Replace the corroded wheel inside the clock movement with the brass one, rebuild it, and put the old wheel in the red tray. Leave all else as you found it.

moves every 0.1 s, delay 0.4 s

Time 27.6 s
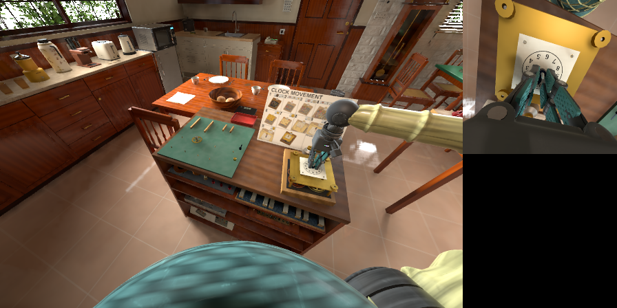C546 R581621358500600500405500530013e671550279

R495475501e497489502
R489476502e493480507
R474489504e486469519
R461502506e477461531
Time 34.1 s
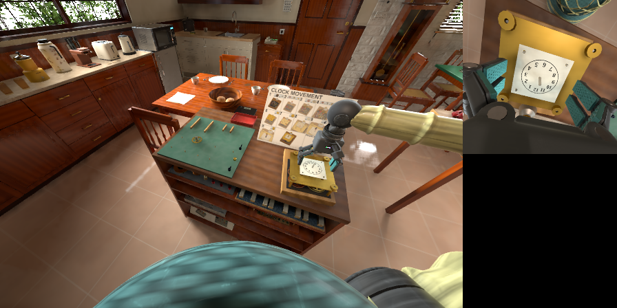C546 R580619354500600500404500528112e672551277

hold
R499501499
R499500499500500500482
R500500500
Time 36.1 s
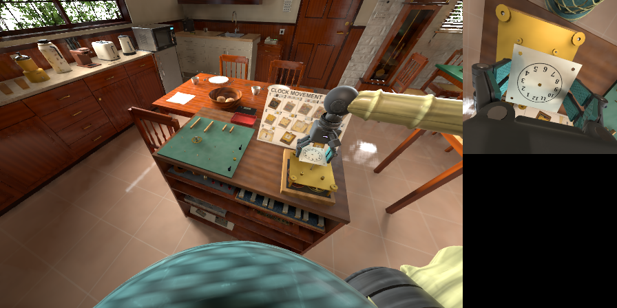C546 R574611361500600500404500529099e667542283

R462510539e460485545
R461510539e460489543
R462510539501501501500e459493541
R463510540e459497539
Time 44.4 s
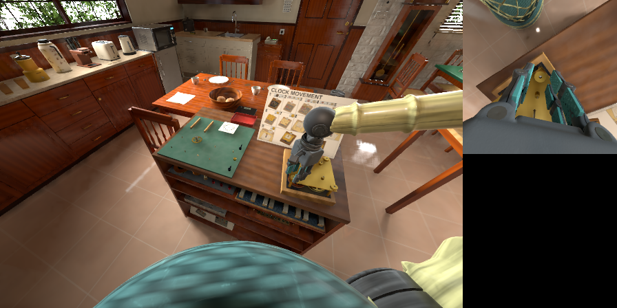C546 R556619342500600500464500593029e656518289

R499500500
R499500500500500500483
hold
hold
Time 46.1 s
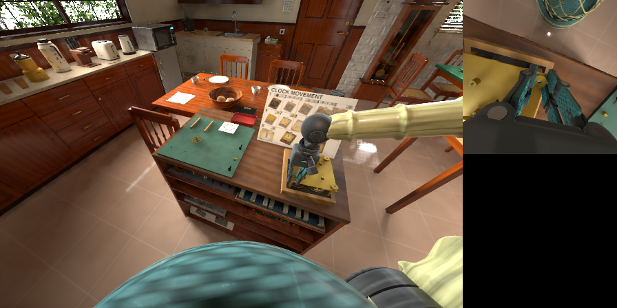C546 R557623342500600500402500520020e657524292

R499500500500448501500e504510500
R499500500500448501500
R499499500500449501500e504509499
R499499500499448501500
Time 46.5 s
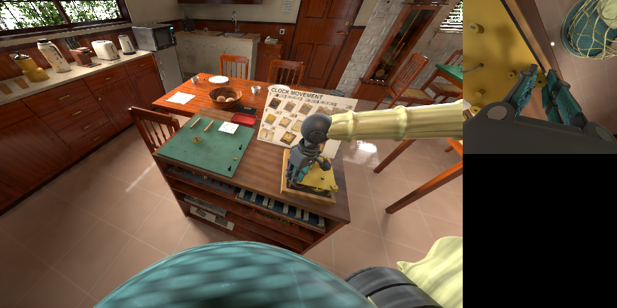C546 R557623342500600500416501446020e659527292

R499499500499448501500e503509501
R499499500500449501500
R499499500500449501500
R499499500500448501500e501507500
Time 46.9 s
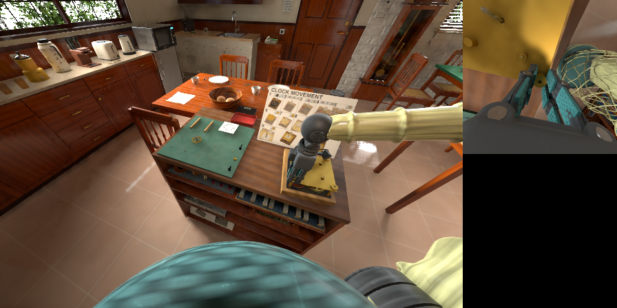C546 R557623342500600500479500402020e660531292

R499499500500448501500
R499499500500448501500e502508500
R499499500500449501500
R499499500500449501500
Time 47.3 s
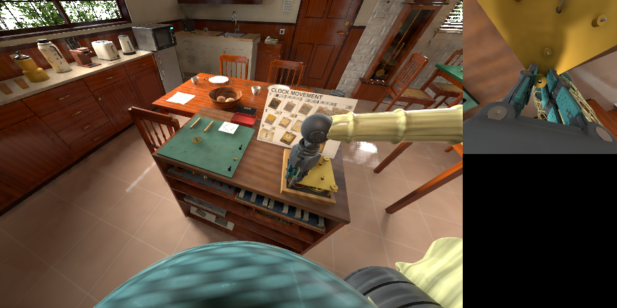C546 R556624342500600500553500415020e661533292

R499499500500449501500e502507500
R499499500500448501500
R499499500500449501510
R499499500500464501508e502506499
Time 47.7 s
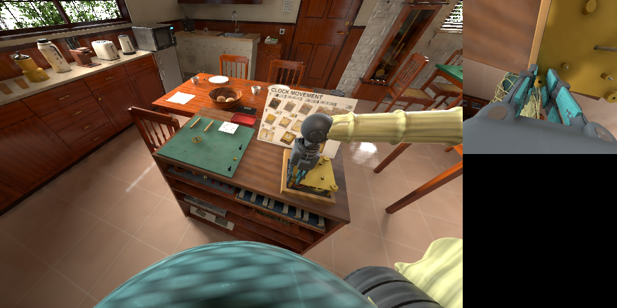C546 R556623342500600500598500478020e662536292

R499499500500485501500
hold
R500500500
R500500500500516500500
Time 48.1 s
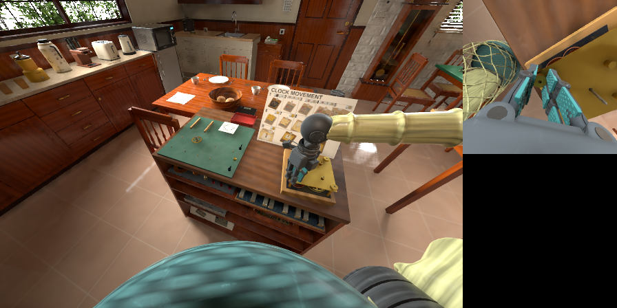C546 R556623342501600500587499550026e662538293

R499500499500537499500
R499500499500548499500e498495501
R499500500500551500500
R500499500500552500500
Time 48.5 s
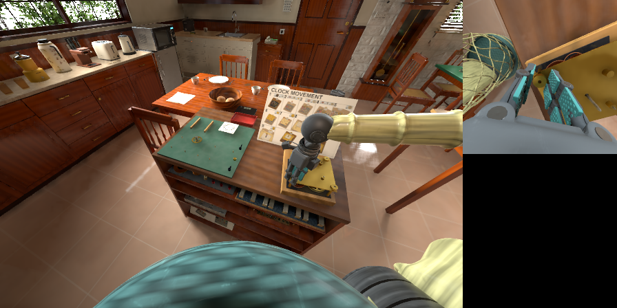C546 R556623342500600500585500553028e663539292

R500499500500552499500e499495500
R499500500500552499500
R499500500500551499500
R500499500500551500500e498495499
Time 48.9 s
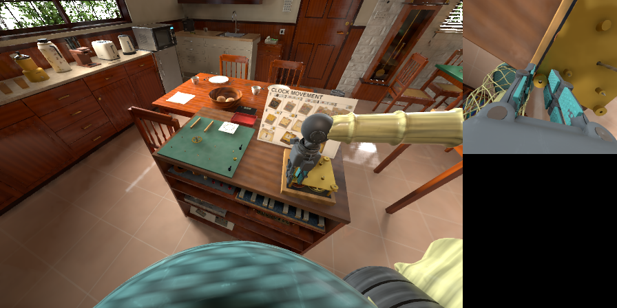C546 R556623342500600500599500485028e662537292

R500499499500551500500
R500500499500552500500e498496499
R499500500500552499500
R499500500500552499500e497494501
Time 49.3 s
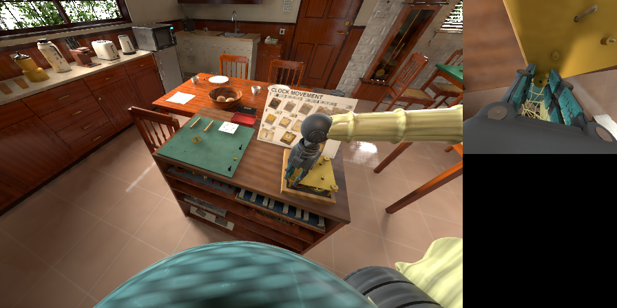C546 R556623342500600500559500420028e661534292

R499499500500551499500
R500500500500552500500e498495500
R499500500500552500500
R499500499500551500500e498494499
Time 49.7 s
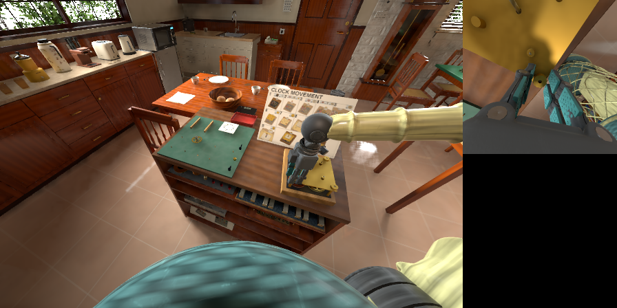C546 R556623342500600500485500401028e660532292

R500499499500551499500
R500499500500552499500e497493500
R499499500500552500500
R499500500500551500500e497492499
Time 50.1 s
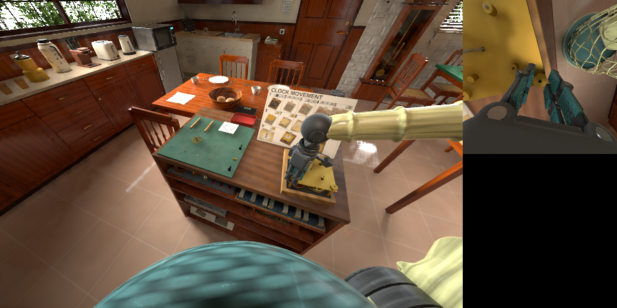C546 R556624342500600500420500440028e659529292

R500500500500551499500
R500500500500552499500e495490500
R499499500500551500500
R499500500500551500500e496491499
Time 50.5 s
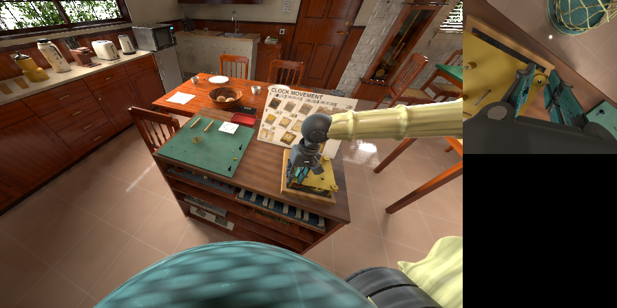C546 R556623342500600500401500514028e658526292

R500500500500542500484
R499499500500522500500
hold
R499499500
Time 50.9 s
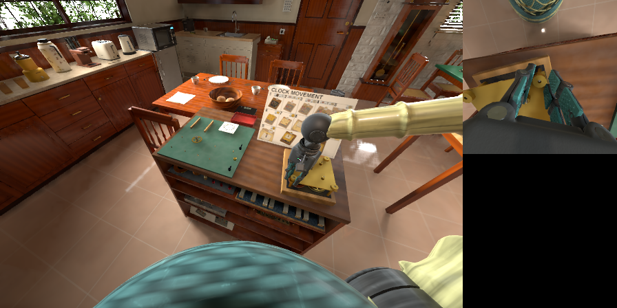C546 R557623342500600500439500579028e656521291

hold
hold
R499499500500478500500e503506501
R499499500500457500500
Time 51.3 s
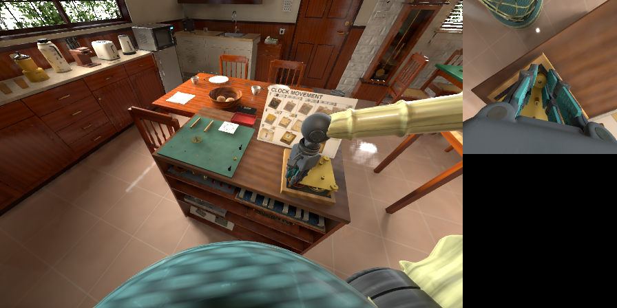C546 R556623342500600500465500594020e655518291

R499499500500449500500e506512501
R499499500500448501500
R499499500500448501500e506511500
R499499500500449501500
R499499500500448501500e506511499
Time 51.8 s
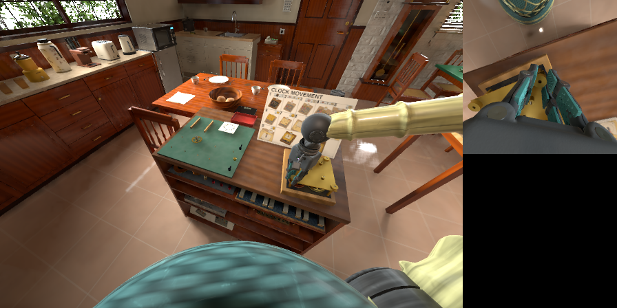C546 R556623342500600500437500578020e656520292

R499499500500448501500
R499499500500448501500e505511499
R499499500500448501500
R499499500500449501500e505511499
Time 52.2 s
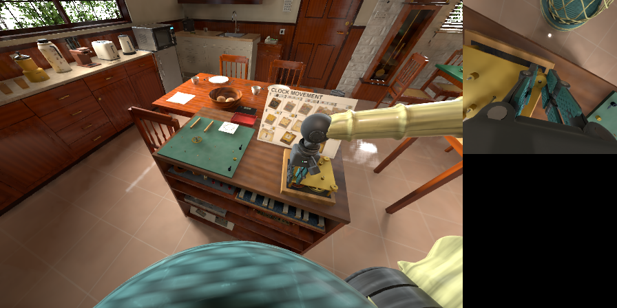C546 R556624342500600500401500511020e657525292

R499499500500449501500
R499499500499449501500
R499499500499449501500e506510499
R499499500499448501500
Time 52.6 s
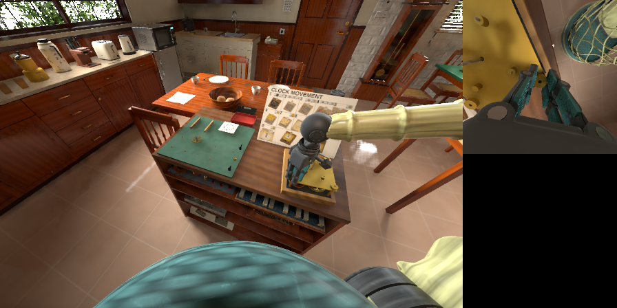C546 R556623342501600500422501437020e659528292

R500499500499448501500
R499499500499448501500e504508499
R499499500499449501500
R499499500499449501500
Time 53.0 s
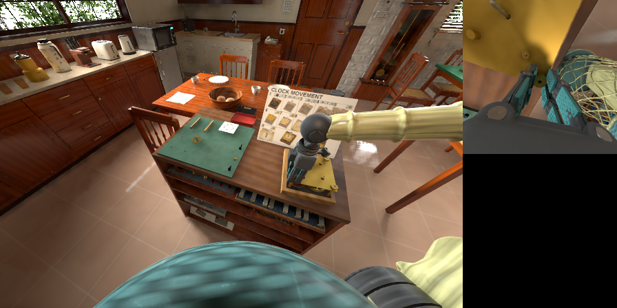C546 R557623342501600500488501401020e660532292

R499499500500448501500e503507499
R499499500500448501500
R500499500500449501500
R499499500500449501500e503507499
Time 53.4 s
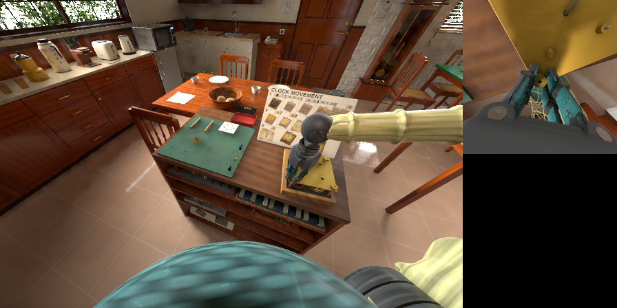C546 R556623342500600500562500421020e661534292

R499499500500448501500
R499499500500449501510
R499499500500464501508
R499498500500485501500
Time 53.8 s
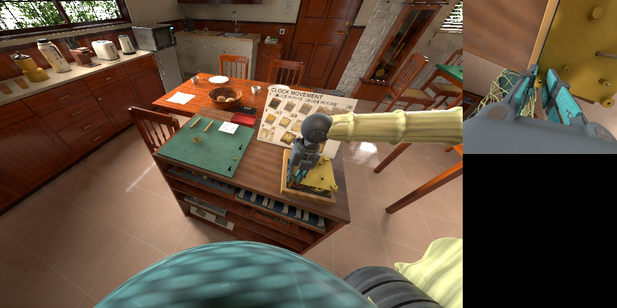C546 R556623342500600500599500488020e662536293

R500499499
hold
R500500500500515500500e500503500
R499500500500537500500
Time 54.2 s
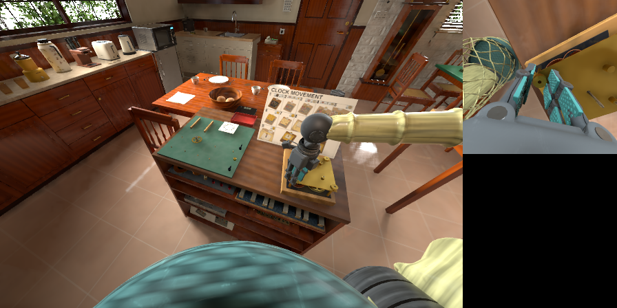C546 R556623342501600500585499553029e662538293

R499500500500549500500
R499499500500552499500e499496501
R499499500500551499500
R500500500500551500500
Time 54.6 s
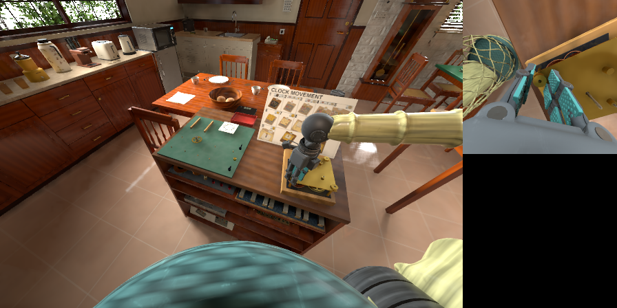C546 R557623342500600500588500548028e663538292

R500500499500552500500
R500499499500552499500e498495500
R499499500500551499500
R499500500500551500500
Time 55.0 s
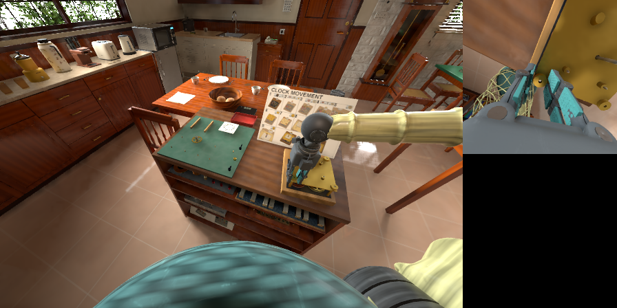C546 R556623342500600500597500475028e662537292

R499500500500551500500e499495500
R500500500500551499500
R500500500500551499500e498494500
R499499500500551500500
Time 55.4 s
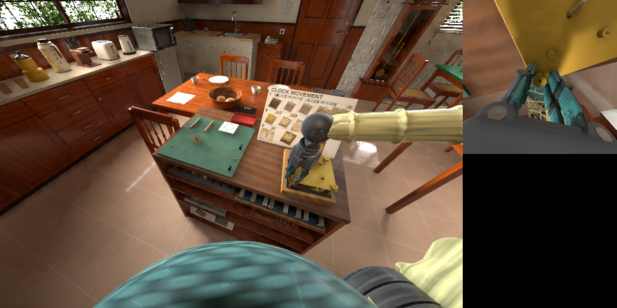C546 R557623342500600500551500414028e661534292

R499499499500552500500e498494499
R499499500500552499500
R499500500500551499500e497493501
R500500500500551500500
